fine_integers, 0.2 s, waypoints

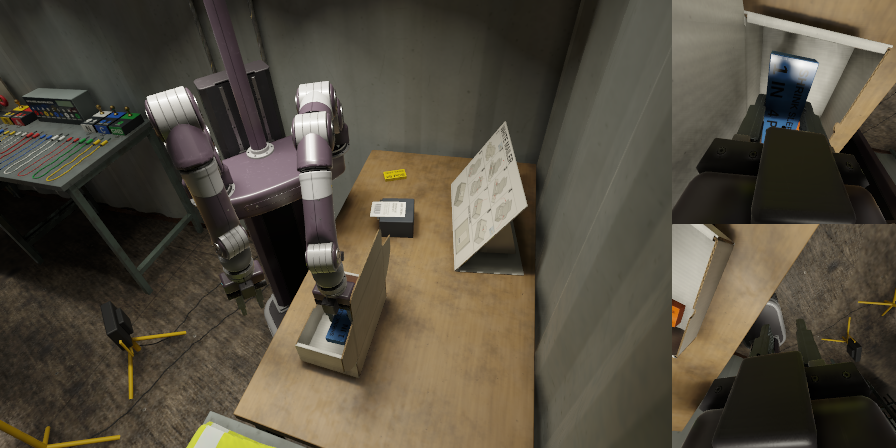R 381 -218 150, 1 -8 -100, -1 -100 8, 34. L 511 -27 108, 6 6 -100, -74 -66 -8, 49. Base. Camera 1035 -200 928, -69 26 -67, 46 88 -13
38057,-21769,14991,30640,-74,161,3444,51115,-2668,10808,-27941,12505,-393,4909,0,0,0

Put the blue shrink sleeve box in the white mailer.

38131,-21705,14968,30633,-74,150,3444,52303,-1523,3777,-27946,12506,-426,4677,22,54,-8
